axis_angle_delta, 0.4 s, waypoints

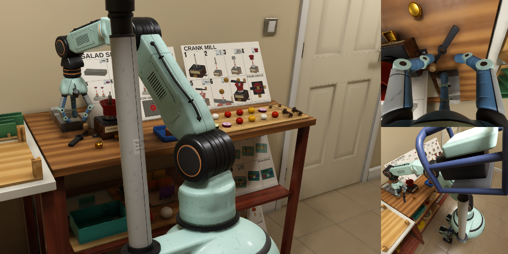R 551 165 84, 0 -1 -100, 64 77 -1, 46, tips 0 -31 146, 27 15 146, -26 15 146. Base. Camera -824 517 600, 80 -48 -37, -50 -86 4

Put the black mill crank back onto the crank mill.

position: 0.0 0.0 -1.5; rotation: 0.01 -0.20 0.98 1.1; gripper: 4.8; thumb: 0.0 -0.1 0.1; index: 0.2 0.1 0.1; middle: -0.2 0.1 0.1
